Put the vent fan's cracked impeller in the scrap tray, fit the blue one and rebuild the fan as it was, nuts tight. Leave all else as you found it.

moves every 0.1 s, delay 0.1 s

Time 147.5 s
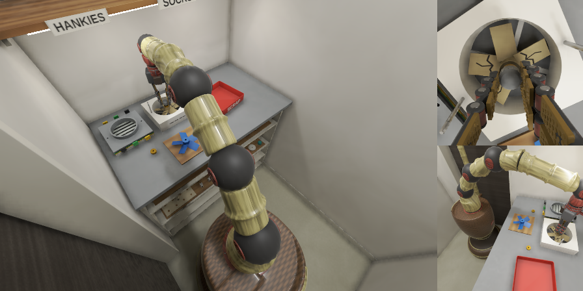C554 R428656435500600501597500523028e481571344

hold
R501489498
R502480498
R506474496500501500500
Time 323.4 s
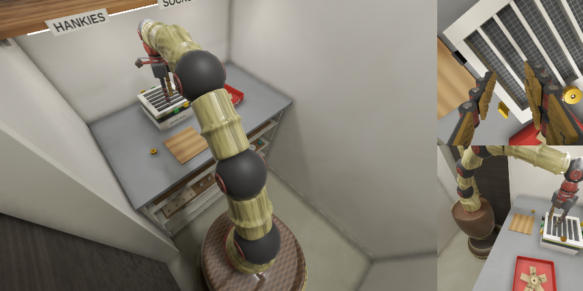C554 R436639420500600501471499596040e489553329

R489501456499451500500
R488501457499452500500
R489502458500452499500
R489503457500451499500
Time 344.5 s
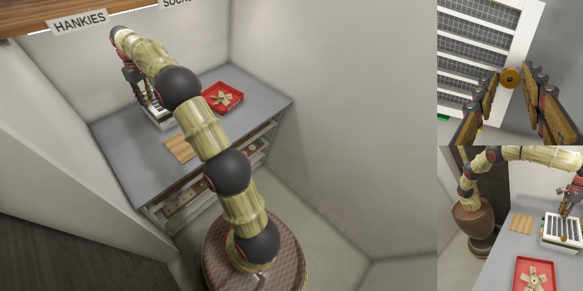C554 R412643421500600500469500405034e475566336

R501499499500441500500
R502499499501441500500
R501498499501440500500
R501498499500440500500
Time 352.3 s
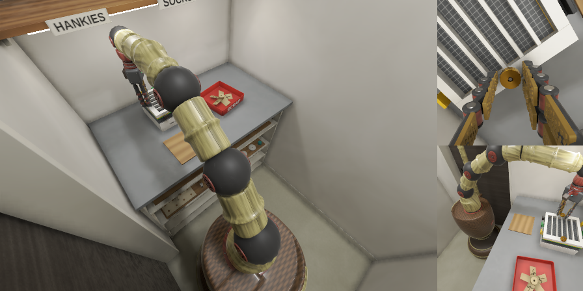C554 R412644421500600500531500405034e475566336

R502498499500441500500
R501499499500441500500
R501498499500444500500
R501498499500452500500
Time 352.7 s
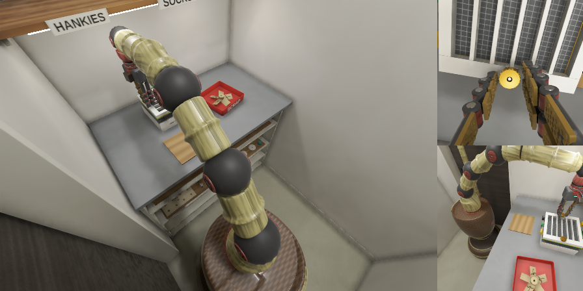C554 R412644421500600500586500449034e475566336

R501498499501470500500
hold
R501498499500498500500
hold
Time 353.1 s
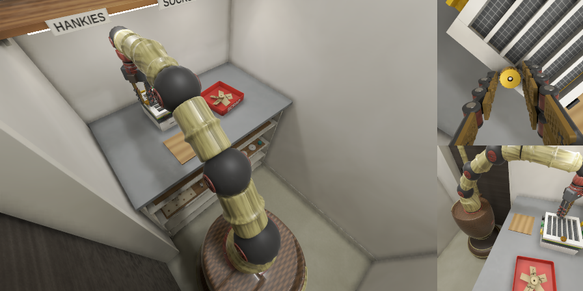C554 R412644421500600500600500492034e475566336

hold
hold
R502498499500500500483
R502498499500501500500
hold
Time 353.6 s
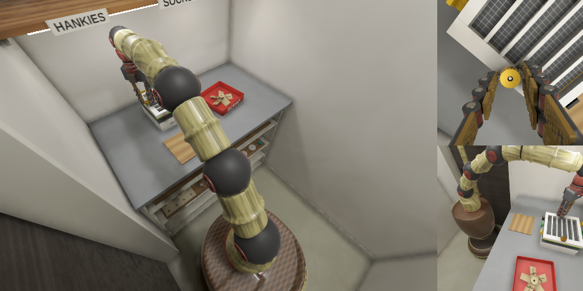C554 R412644421500600500600500492034e475566336

hold
R501498500500501501500
R501498500500506501500
R502498500500524500500
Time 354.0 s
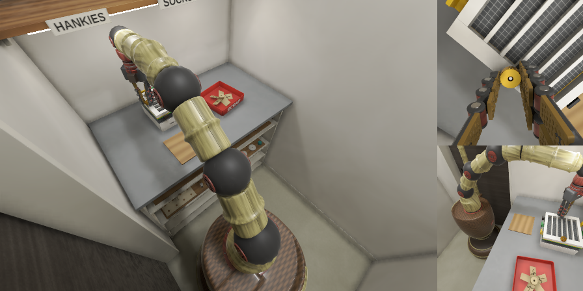C554 R412644421499600500599501488026e475566336

R502498500500543500500
R502498500500555500500
R502498500500558500500
R502498499500559500500
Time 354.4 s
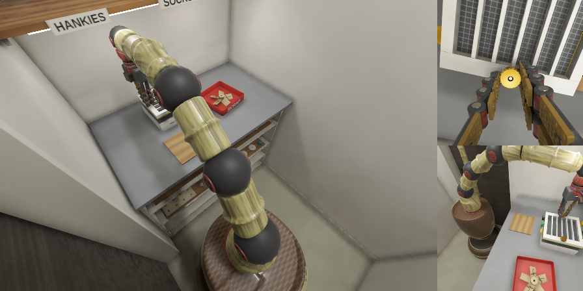C554 R412644421500600500570500429025e475566336

R502499499500560500500
R503499499500560500500
R503499499500560501500
R503499499500560501500
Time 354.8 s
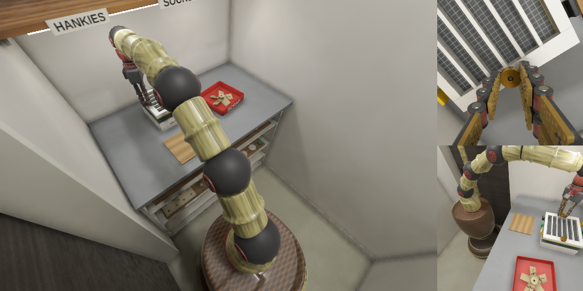C554 R412644421500600500495500400025e475566336

R503499499499560500500
R503499499499559500500
R502499498499559500500
R502499498499560500500
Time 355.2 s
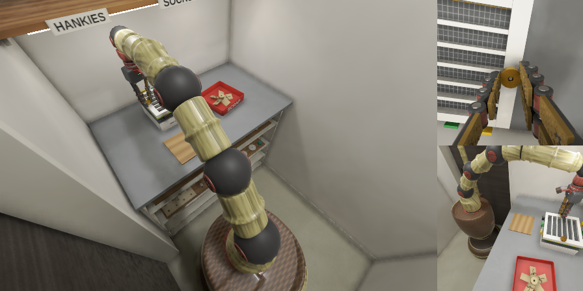C554 R412644421500600501423500436025e475566336

R502499498499560500500
R502499498499560501500
R502499498499560501500
R502499498499558501500
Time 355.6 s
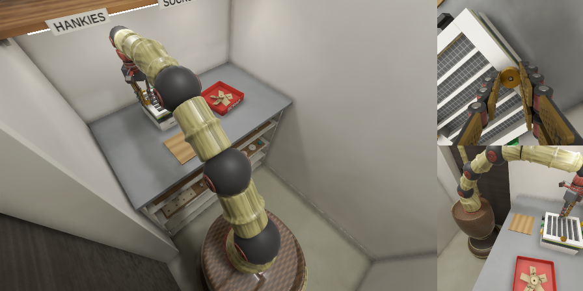C554 R412644421500600500400500504025e475566336

R502499498500554501500
R501499498500543500500
R501499498500529500500
R501499499500517500500
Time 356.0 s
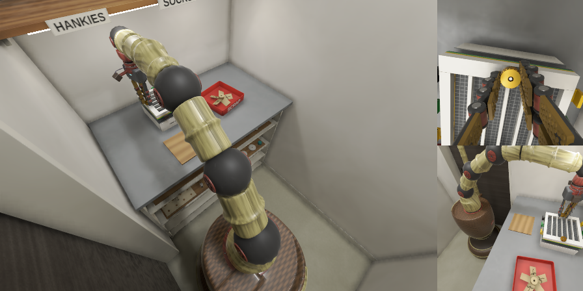C554 R412644421500600500424500565025e475566336

R501499499500511500500
R501499499500508500500
R501499499500507501500
R501499499500499500500
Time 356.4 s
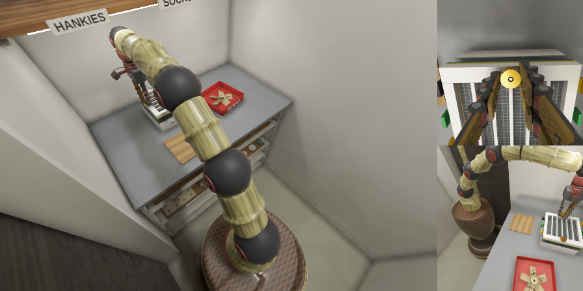C554 R412644421500600500435500576025e475566336

hold
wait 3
R501499500500499500515
hold
hold
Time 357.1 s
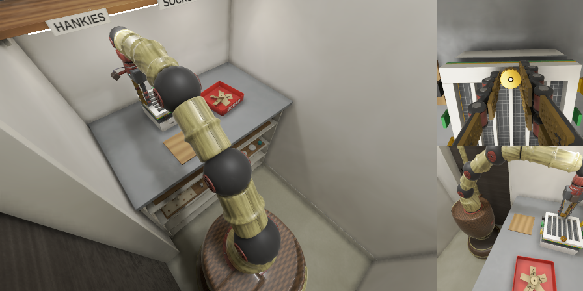C554 R412644421500600501434500575025e475566336

hold
R502498499
hold
R502495499
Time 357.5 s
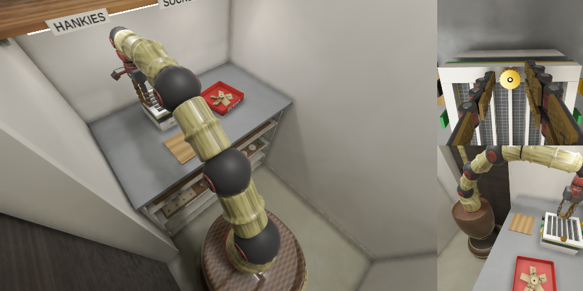C554 R412644421500600500433500574040e475566336

R501490499
R501484499
R501484499
R502488500500498500500
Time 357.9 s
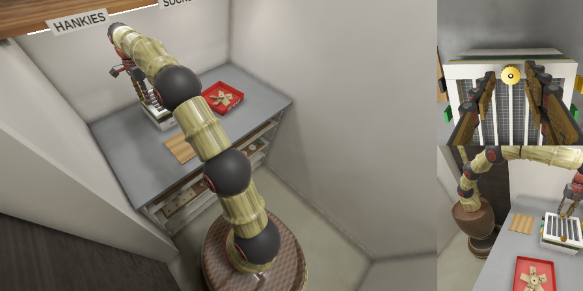C554 R412640421500600501433500574040e475565335

R506494504500493500500
R512496509500486500500
R522497517500475500500
R530497524500465500500
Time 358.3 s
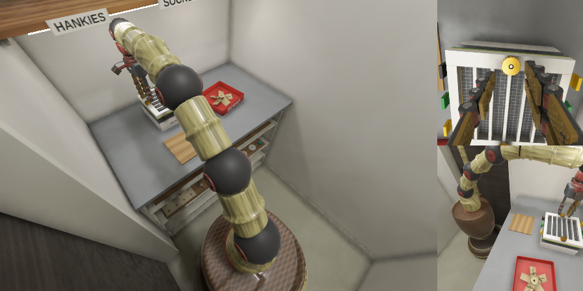C554 R416638425500600501420500560040e477565337

R536497530500457500500
R538498532500453500500
R539497532500452500500
R539496531500452500500
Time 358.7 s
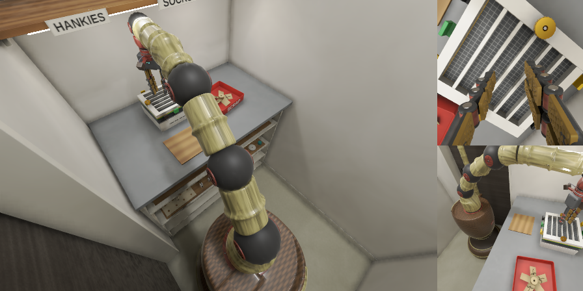C554 R430637437499600500400499502040e482569345

R536495530501455499500
R532496526501459499500
R524496519501469499500
R516497512500480500500
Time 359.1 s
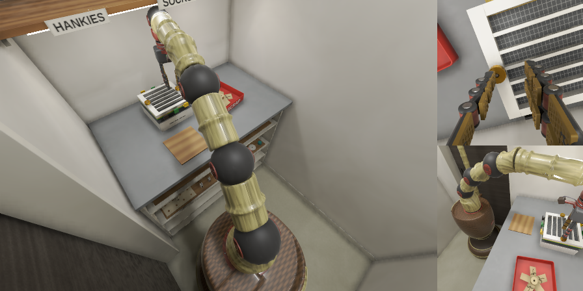C554 R443636448499600500414499449040e487575352

R508497504500490500500
R502498500
hold
hold
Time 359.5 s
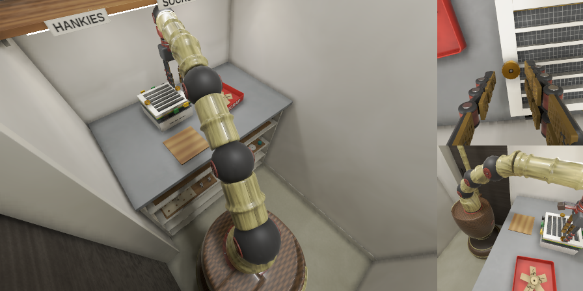C554 R445636450499600500419499441040e487576353

hold
R500508497501501499500
R500516497
R500519497
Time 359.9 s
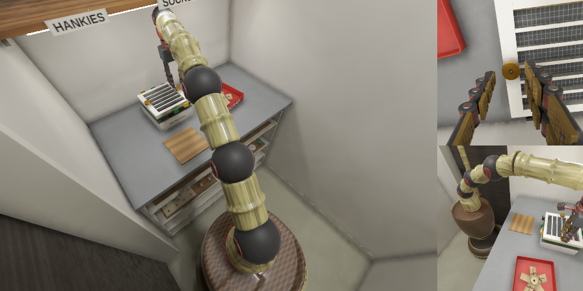C554 R445640450500600500419500442040e487575353

R501514498
R501507498
hold
R500498498
